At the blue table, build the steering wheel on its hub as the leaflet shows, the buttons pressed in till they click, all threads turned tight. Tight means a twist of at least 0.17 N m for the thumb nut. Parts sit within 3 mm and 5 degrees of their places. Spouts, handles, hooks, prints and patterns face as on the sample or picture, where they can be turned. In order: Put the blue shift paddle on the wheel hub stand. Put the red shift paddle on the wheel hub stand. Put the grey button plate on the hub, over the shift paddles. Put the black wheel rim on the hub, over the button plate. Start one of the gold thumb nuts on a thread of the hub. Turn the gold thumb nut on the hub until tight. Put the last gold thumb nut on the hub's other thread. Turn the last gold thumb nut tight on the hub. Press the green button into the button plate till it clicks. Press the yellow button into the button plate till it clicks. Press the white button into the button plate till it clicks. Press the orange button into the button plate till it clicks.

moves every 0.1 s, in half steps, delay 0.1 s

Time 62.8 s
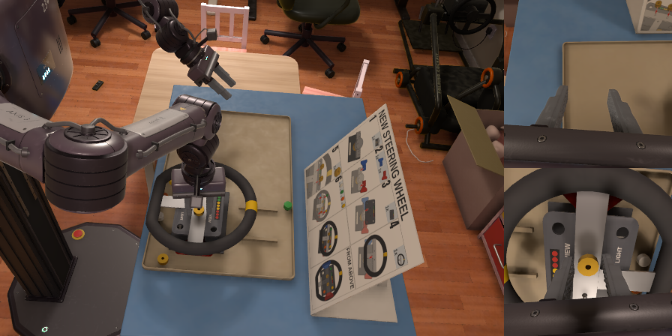C549 R485711395500600500403500478034e456607337 L500701493574566486482500402048e408621561

R496500498500400500500
R497500500500400500500e504476517
R499498498500400500500
R497498500502400499500
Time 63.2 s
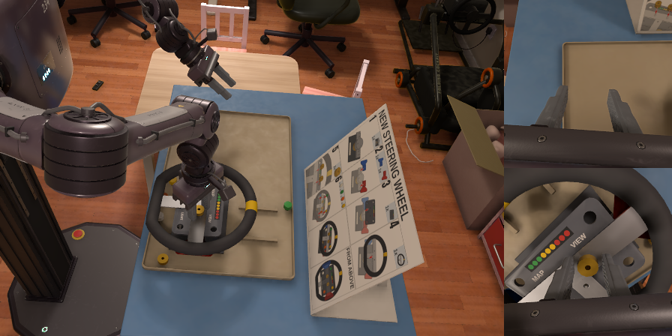C549 R485711395500600500445500417034e456603339 L500701493574566487482500402048e408621561

R496500498502400499500e501494504
R498498497500400500500
R499498498500400500500e502500503
R499498498502400499500e500506497
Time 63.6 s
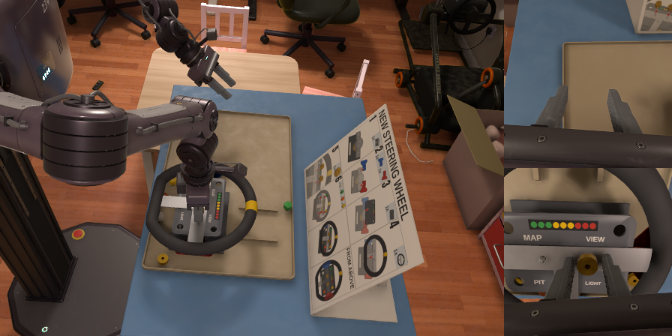C549 R485711395500600500518500402034e456599341 L500701493574566487482500402048e408621561

R498500497502402499500
R498500497500402500500e502502503
R497498500500400500500
R497500500500404500466e502508499
